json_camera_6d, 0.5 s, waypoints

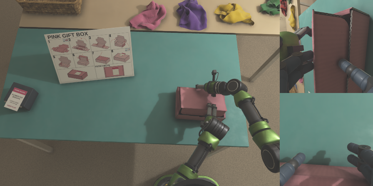R 356 -41 1350, -3 -11 99, 100 -6 2, 75, tips 0 -47 145, 12 45 147, -12 45 146. L 337 91 1236, 19 -50 84, -14 84 53, 44, tips 0 31 145, 12 -30 147, -12 -29 147. Base. Camera 1309, 0 -36 -93
{"right": {"position": [0.356, -0.041, 1.350], "rotation": [-0.053, -0.992, -0.114, 0.998, -0.056, 0.021], "gripper": 0.075, "thumb": [0.000, -0.047, 0.145], "index": [0.012, 0.045, 0.147], "middle": [-0.012, 0.045, 0.146]}, "left": {"position": [0.337, 0.091, 1.236], "rotation": [0.972, 0.218, -0.089, -0.139, 0.836, 0.531], "gripper": 0.044, "thumb": [0.000, 0.031, 0.145], "index": [0.012, -0.030, 0.147], "middle": [-0.012, -0.029, 0.147]}, "base": [0.000, 0.000, 0.000]}

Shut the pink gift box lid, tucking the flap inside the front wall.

{"right": {"position": [0.356, -0.041, 1.350], "rotation": [-0.056, -0.992, -0.116, 0.998, -0.058, 0.021], "gripper": 0.075, "thumb": [0.000, -0.046, 0.146], "index": [0.012, 0.046, 0.146], "middle": [-0.012, 0.046, 0.146]}, "left": {"position": [0.336, 0.115, 1.253], "rotation": [0.972, 0.218, -0.087, -0.203, 0.967, 0.151], "gripper": 0.041, "thumb": [0.000, 0.030, 0.146], "index": [0.012, -0.028, 0.147], "middle": [-0.012, -0.029, 0.147]}, "base": [0.000, 0.000, 0.000]}
